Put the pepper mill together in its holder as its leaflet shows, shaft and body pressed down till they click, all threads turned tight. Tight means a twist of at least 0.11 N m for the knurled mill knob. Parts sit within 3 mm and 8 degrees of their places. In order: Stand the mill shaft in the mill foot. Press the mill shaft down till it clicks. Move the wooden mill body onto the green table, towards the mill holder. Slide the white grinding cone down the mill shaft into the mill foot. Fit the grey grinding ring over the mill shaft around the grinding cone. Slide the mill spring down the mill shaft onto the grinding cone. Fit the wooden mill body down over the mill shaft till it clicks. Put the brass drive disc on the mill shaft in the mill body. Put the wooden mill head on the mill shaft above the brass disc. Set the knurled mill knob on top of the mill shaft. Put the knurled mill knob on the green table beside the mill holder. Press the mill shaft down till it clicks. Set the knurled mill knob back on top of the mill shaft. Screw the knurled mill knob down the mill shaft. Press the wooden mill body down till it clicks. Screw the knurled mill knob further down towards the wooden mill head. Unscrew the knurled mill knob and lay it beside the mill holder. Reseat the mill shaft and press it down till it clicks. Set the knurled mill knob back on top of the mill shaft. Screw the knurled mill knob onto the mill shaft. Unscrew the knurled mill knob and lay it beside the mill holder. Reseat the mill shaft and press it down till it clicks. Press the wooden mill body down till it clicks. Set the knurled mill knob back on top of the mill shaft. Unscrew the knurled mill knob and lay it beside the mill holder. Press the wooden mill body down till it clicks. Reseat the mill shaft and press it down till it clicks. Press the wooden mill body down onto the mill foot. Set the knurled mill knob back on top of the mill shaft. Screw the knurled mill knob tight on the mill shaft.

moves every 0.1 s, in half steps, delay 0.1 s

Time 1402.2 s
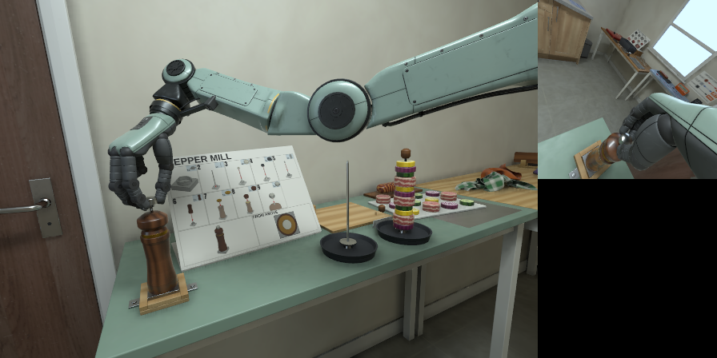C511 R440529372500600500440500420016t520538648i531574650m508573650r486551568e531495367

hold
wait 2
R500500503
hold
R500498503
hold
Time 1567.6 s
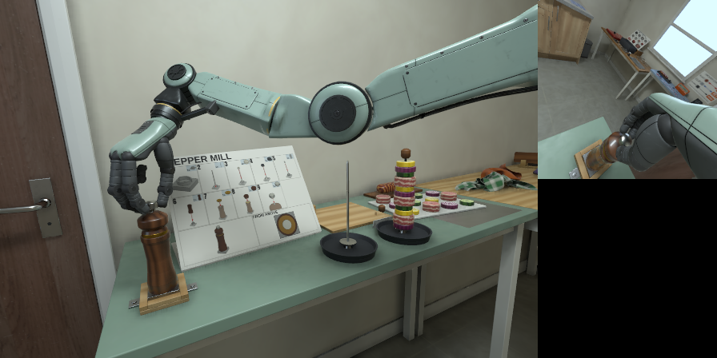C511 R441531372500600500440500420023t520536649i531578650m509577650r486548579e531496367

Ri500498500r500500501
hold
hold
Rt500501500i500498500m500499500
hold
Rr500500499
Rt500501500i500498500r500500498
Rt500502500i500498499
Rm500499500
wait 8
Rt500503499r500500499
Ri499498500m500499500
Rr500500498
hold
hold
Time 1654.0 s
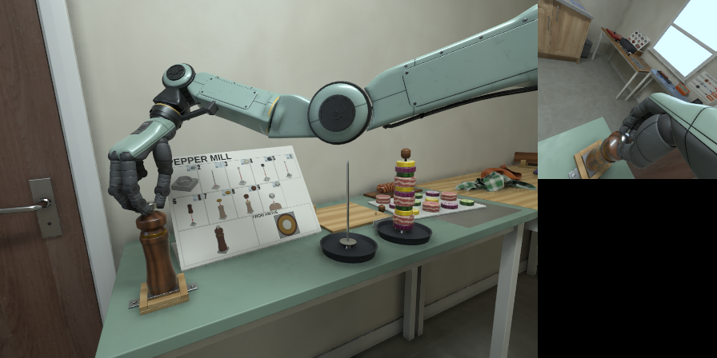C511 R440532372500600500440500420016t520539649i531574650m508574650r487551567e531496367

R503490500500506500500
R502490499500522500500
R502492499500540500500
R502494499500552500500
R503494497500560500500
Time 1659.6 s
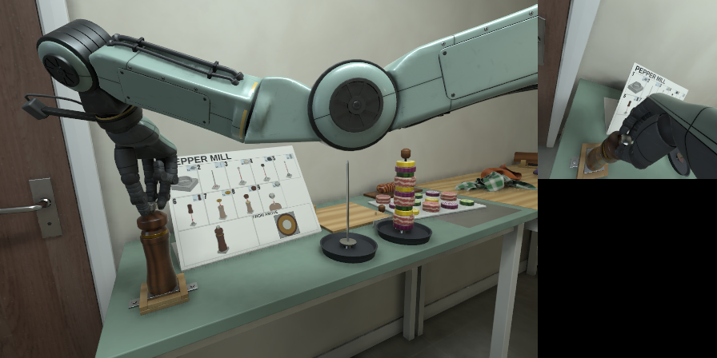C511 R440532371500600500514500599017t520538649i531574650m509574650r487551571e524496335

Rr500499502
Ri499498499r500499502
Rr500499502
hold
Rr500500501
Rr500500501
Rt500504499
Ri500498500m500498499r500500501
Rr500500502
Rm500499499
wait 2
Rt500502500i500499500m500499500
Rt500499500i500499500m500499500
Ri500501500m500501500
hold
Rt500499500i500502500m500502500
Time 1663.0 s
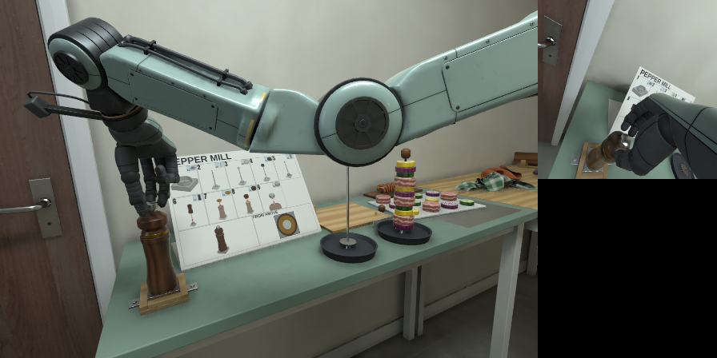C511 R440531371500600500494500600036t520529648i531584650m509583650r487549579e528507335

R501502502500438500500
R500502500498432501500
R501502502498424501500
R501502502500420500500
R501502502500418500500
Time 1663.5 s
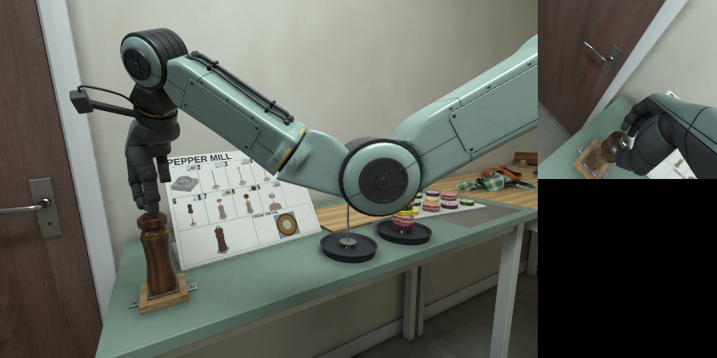C511 R440531371500600500439500579036t520529648i531584650m509583650r487549579e535520340

R501502502498416501500
R501500502497416500500
R501500502497416500500
R500500503497416500500
R500502503497418500500
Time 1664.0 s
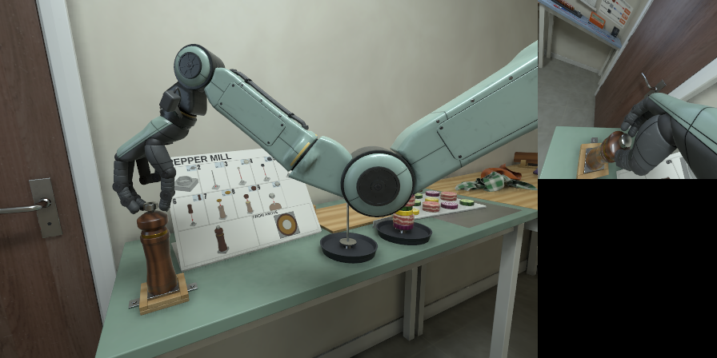C511 R441532371500600501400500502036t520529648i531584650m509583650r487549579e539521355

R498500501496424501500
R500500500496432501500
R501500502497436500500
R500500503499440498500
R498500501499446498500
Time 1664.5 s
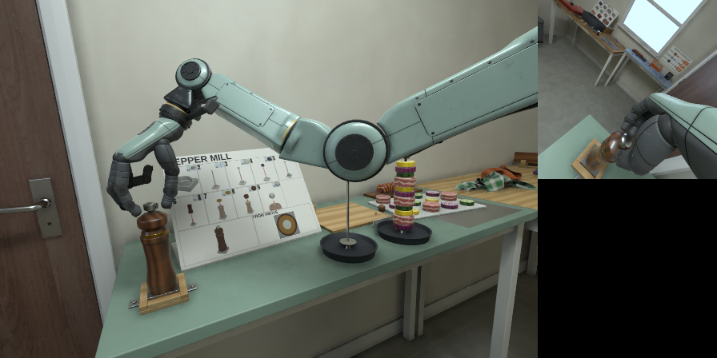C511 R441532371499600501418500442036t520529648i531584650m509583650r487549579e536510363

R499500498497458500500
R502498499498478501500
hold
hold
hold
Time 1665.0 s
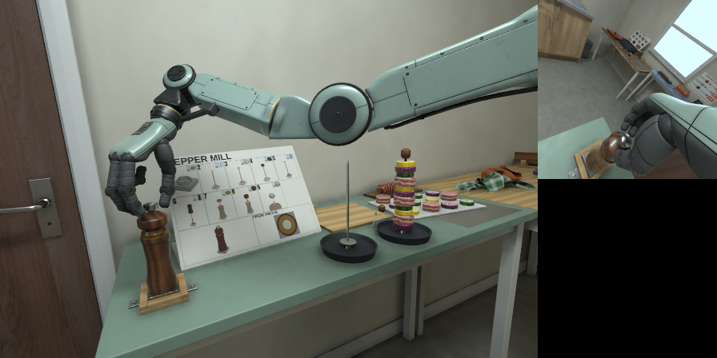C511 R441532371499600500440499420036t520529648i531584650m509583650r487549579e531497367

hold
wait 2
Rt500502500i500499500m500496499
Rt500504500i500496500
hold
Rt500499500i499500500m499500500
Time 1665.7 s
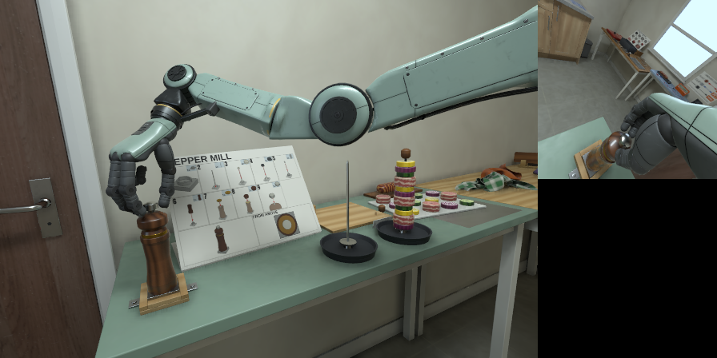C511 R441532371499600500440499420030t520531648i531582650m509580649r487549579e532497367

Rt500501500i499501500m500499500r500500499
Rt500499500m500500501r500500501
Rm500500501r500500501
Rt500502500i500499500m500499500r500500499
Rr500500497
hold
Rt500499500i500501500m500501500r500500501
Rt500499500m500501500
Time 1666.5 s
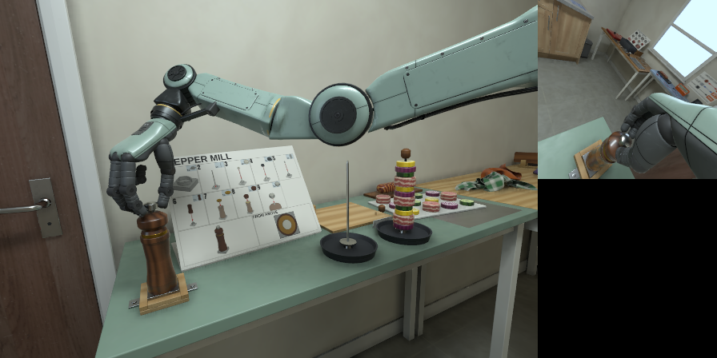C511 R441532371499600500440499420029t520533648i530582650m508580650r487549579e532497367

Ri500498500
Rr500500501
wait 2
Rt500502500i500499500m500498500
Rt500501500i500501500m500499500
Rt500499500
Rt499500500m500499500
Rr500500499
Rt500501500
Ri500501500r500500501
Rt500501500i500498500r500500501
Ri500501500r500500499
hold
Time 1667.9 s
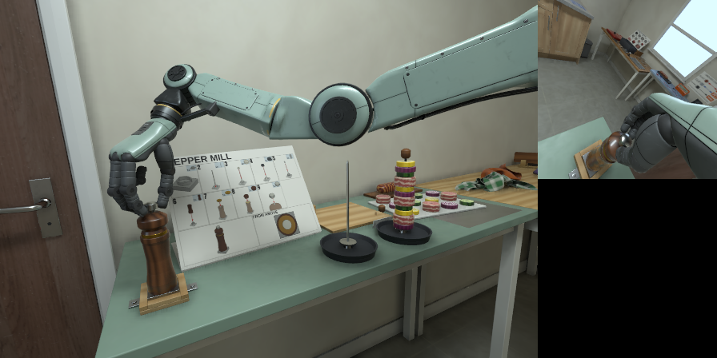C511 R441532371499600500440499420025t519534648i530580650m508578650r487549579e532497367

Ri500501500r500499500
Rt500502500i500496500m500499500r500500501
Ri500496500
Rt500501500
Ri500502500m500499500
Ri500502500r500500499
Rr500500498
hold
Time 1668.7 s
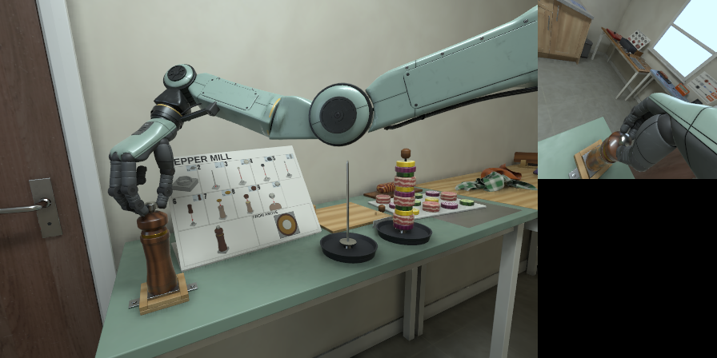C511 R441532371499600500440499420023t520536648i530579650m508576650r487548579e532497367

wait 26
Rt500501500m500499500
Rt500502500i500499500r500500499
Rr500501498
hold
hold
R500500500t500502499m500499499
hold
Rm500499500
R500500500
Rr500500499
hold
Rt500502500i500499500
Rt500503500m500498499r500500499
hold
R500498500r500500499
Ri500499500r500500499
hold
R500498500
Rt500503499
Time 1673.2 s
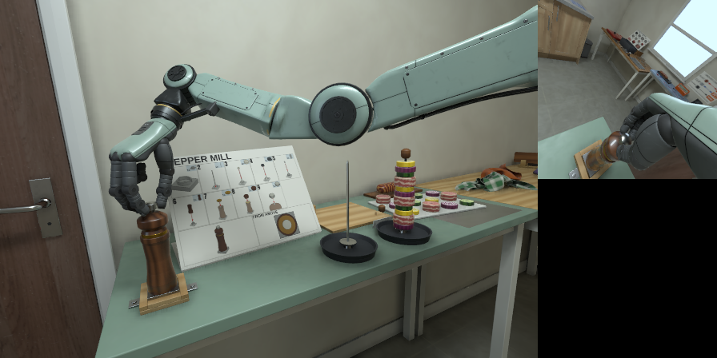C511 R441532372499600500440499420019t520537649i530577650m508575650r487549574e531497367

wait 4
R502496499
hold
hold
hold
Rt500506499i500498500m500496499r500501498
R500496500t500507498r500501497
Ri500498499r500501497
Rt500508498i500497499m499495498r500501497
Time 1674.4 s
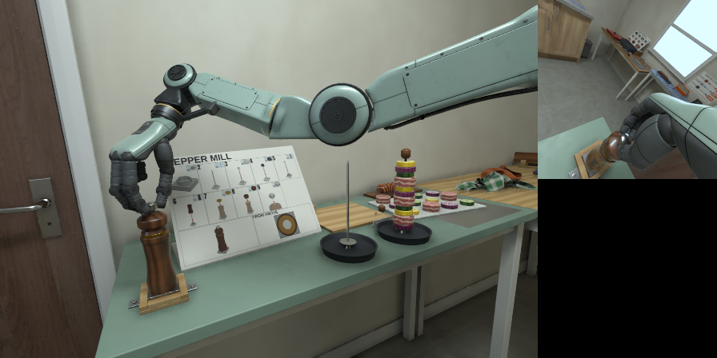C511 R441532372500600500440499420018t520538648i530576650m508574650r487550571e531497367

Rr500501497
hold
hold
R502494499t501512497i499496499m500494498
Rt501514496i499495499m500492497
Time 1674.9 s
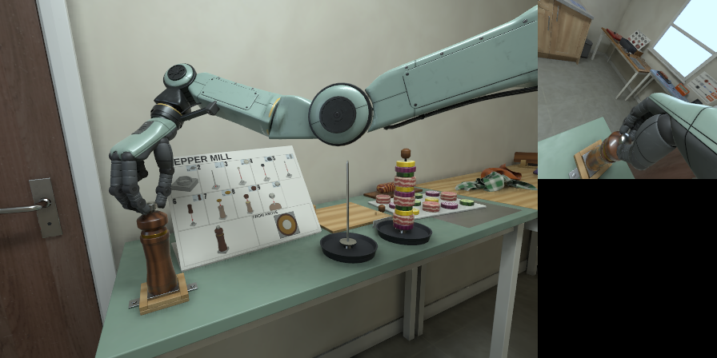C511 R441532372500600500440499420017t520538648i531575649m508574650r486551568e531497367

R500494500t501514496
R500492500t501514496i499494499
R502490499500502500500i499494498m500492497
R502490499500508500500
R502492499500522500500
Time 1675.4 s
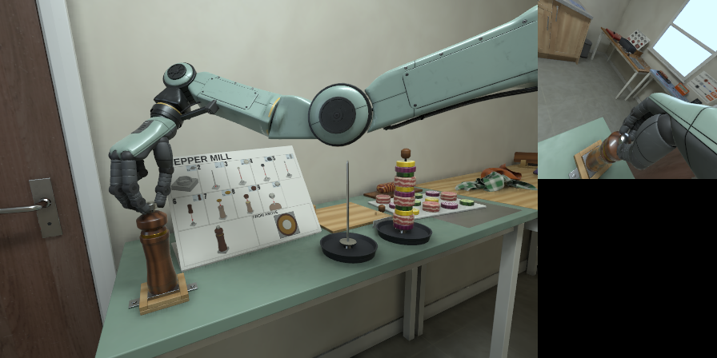C511 R440531371500600500438500422016t520539648i530575650m508574650r486551568e532498367

R502492499500538500500
R502492499500552500500
R502494499500560500500
R502494499500564500500
R502494499502570499500
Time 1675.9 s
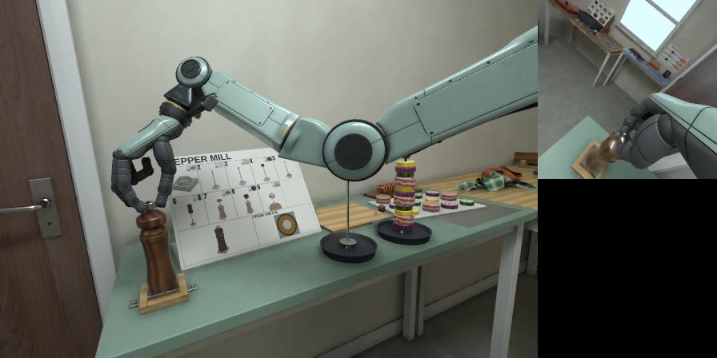C511 R440531372500600499410500456016t520539648i530575649m508574650r486551568e536511363

R502494499502578499500
R503494497500582500500
R503494497503586500500
R502494499503586500500
R500494497502586499500
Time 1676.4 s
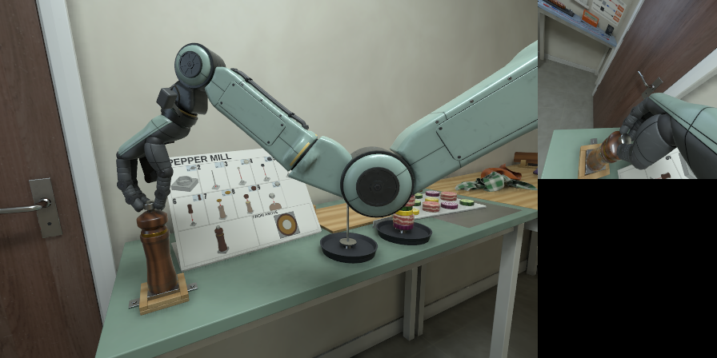C511 R441531371499600499408500539016t520539648i530575649m508574650r486551568e539524348

R500494497503586497500
R500494497503586497500
R500492500502584499500
R500492500503578497500m499491496
R502492499503568497500
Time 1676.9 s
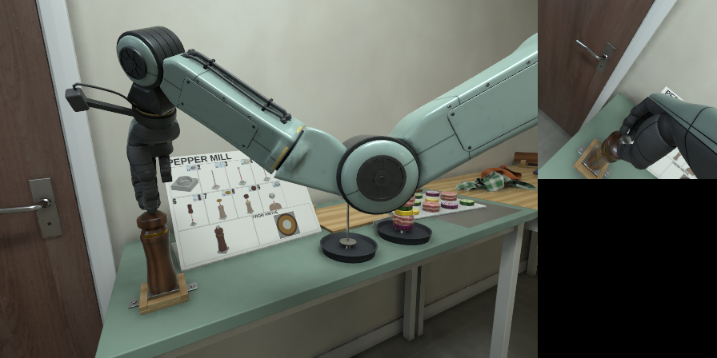C511 R441531371499600499458501591016t520539648i530575649m508574650r486551568e534517339

R502492499502560499500
R502492499502556499500
R502492499502550499500
R502492499502544499500
R503492500500528500500
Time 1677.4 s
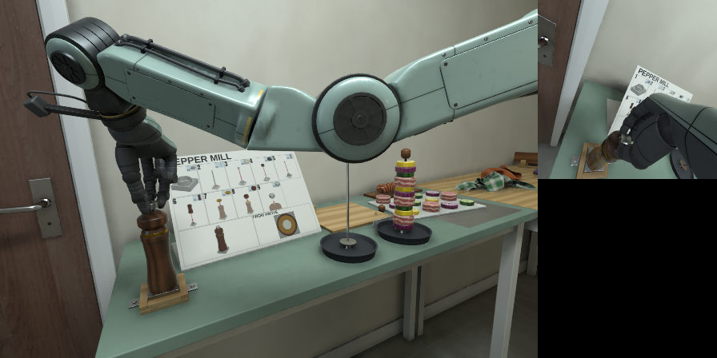C511 R440531371500600500511500599016t520539648i530575649m508573650r486551568e525499335

R503492500500510500500
hold
hold
R500494500500496500500
R502496499500492500500
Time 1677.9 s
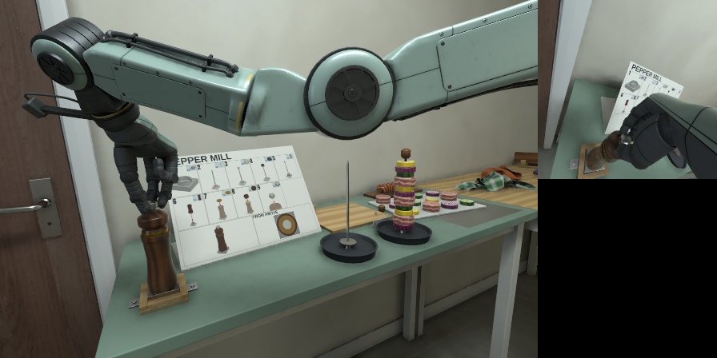C511 R440531371500600500519500598016t520539648i530575649m508573650r486551568e523493335

R503496500500492500500
R503498500500494500500
hold
R502496499
hold
hold
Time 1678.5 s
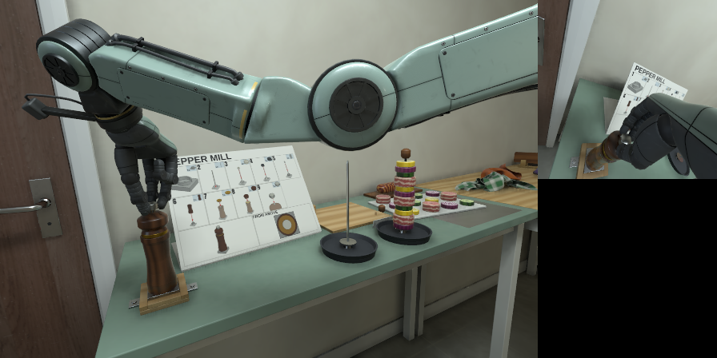C511 R441531371500600500514500599016t520539648i530575649m507573650r486551568e524496335

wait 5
Rt499513496i499496499
Rt499511497i500497499m500493497
Rt499510497
Rm500494497
Rt499509497
Ri499498499
Rt499509498i499498500
hold
Rt499508498m500495498
Rt499507498i500498499m500496498
Ri500499499
Rt498506498
Ri500499500m500496499r500500501
hold
Rt499505499
Rr500499501
hold
Rt499505499r500499501
Rt499504499i500499500m500497499r500500502
Rr500500502
Rm500498499r500499502
Rt499503499i499500500r500499502
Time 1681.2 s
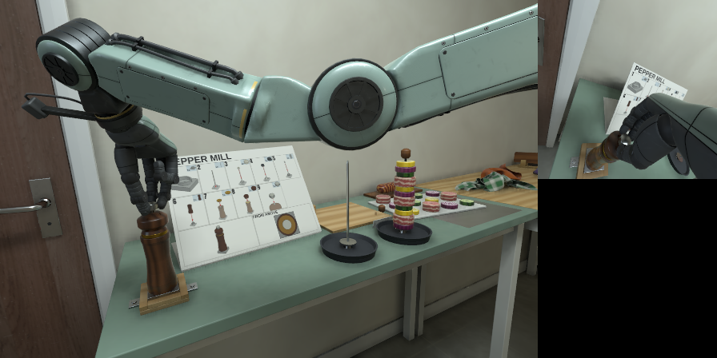C511 R441531371500600500514500599018t519538649i530576650m508574650r487549572e524496335

Rr500499502
Rr500500502
hold
Ri501500500r500500501
hold
Rt500502500r500500501
hold
Rm500498499r500500502
Rt500502499
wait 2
Rt500501500m500499500
Rt500500501m500500501
Ri500501500m500501500
Rt500499500
Ri500502500m500501499
Rt500498500i500502500m500502500
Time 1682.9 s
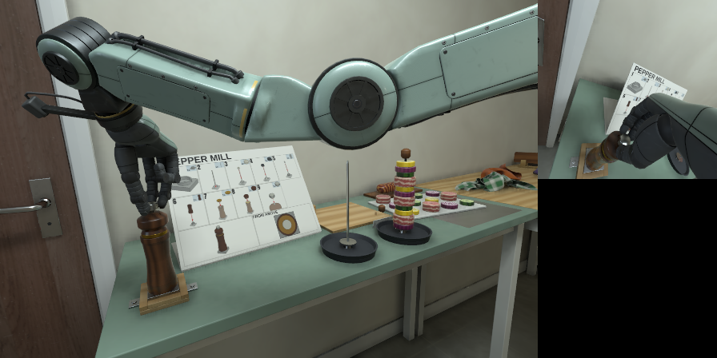C511 R441531371500600500514500599021t519536649i531577650m508575650r487549576e524495335

Rt500495500i500505500m500505500
Rt500492500i500508500m500509500r500499502
Ri500505500
Rt500497500i500502500m500504500r500499503
hold
hold
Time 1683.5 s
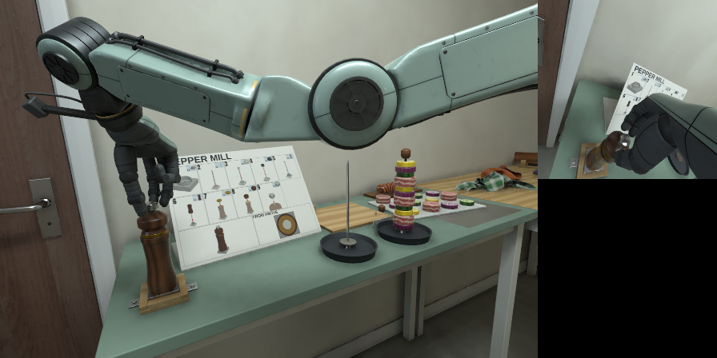C511 R441531371500600500514500599037t519528649i531584650m508584650r487548580e524495335

hold
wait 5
R500500500500480500500
R500500500500458500500
R501502502500446500500
R501502502500440500500
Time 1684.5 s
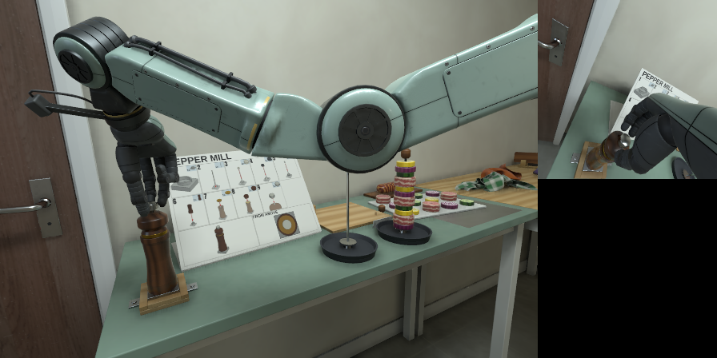C511 R440531371500600500487500599037t519528649i531584650m508584650r487548580e528507335

R501502502500436500500
R501502502498428501500
R501502502498422501500
R501502502498420501500
R501500502498418501500
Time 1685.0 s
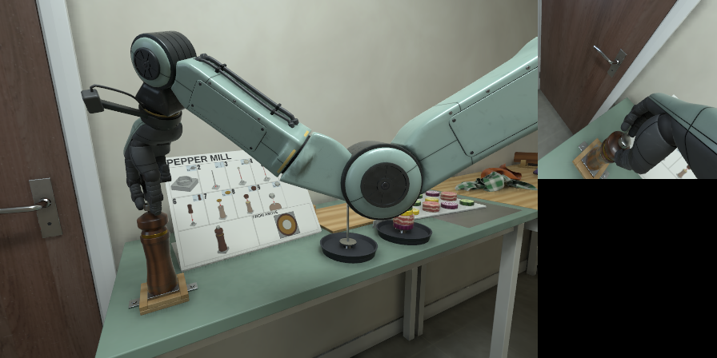C511 R441531371500600500431500573037t519528649i531584650m508584650r487548580e535520340

R501502502498416501500
R500502503497416500500
R500502503497416500500
R500500503497418500500
R500500500497420500500
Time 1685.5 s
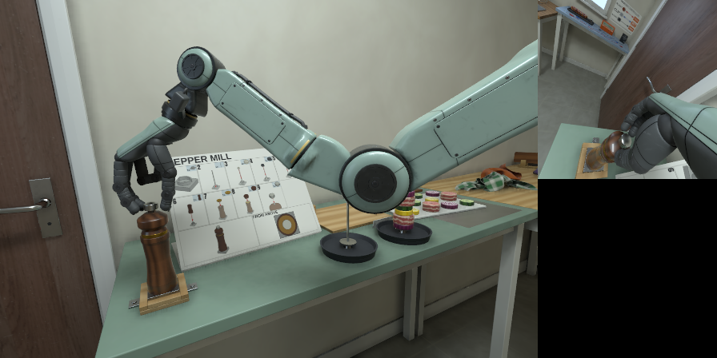C511 R441532371500600501400500492037t519528649i531584650m508584650r487548580e539521356

R500500500497422500500
R500500500497430500500
R500500503497436500500
R500500503497440500500
R500500500497446500500
